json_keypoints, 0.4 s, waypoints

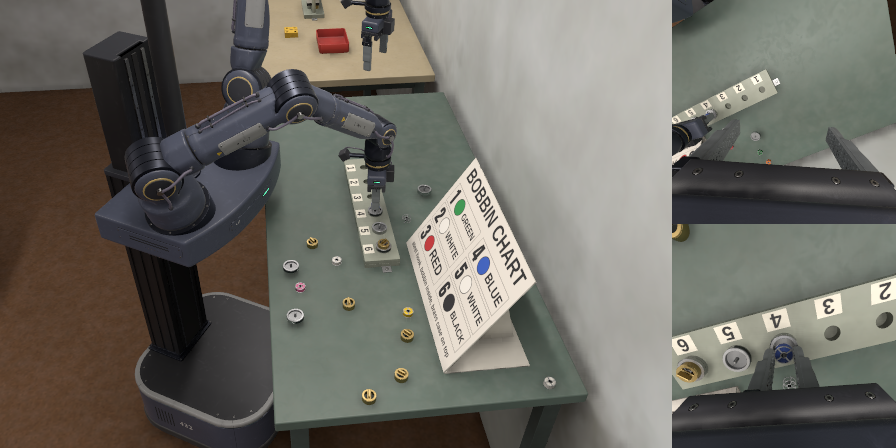R 426 215 63, 0 0 -100, -35 94 0, 24. L 310 479 344, 0 0 -100, 0 100 0, 110. Base. Camera 889 -1094 1155, -31 70 -65, 91 41 0
{"right": {"points": [425.7, 214.7, 183.0, 433.9, 194.3, 63.1, 418.8, 235.3, 63.0]}, "left": {"points": [309.8, 479.5, 463.6, 309.6, 544.4, 343.5, 309.6, 414.4, 343.6]}, "base": [0.0, 0.0, 0.000]}

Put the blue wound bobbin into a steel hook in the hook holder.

{"right": {"points": [426.0, 214.8, 169.3, 430.4, 205.0, 49.4, 423.0, 224.9, 49.3]}, "left": {"points": [309.6, 479.4, 463.6, 309.5, 544.4, 343.6, 309.5, 414.4, 343.5]}}
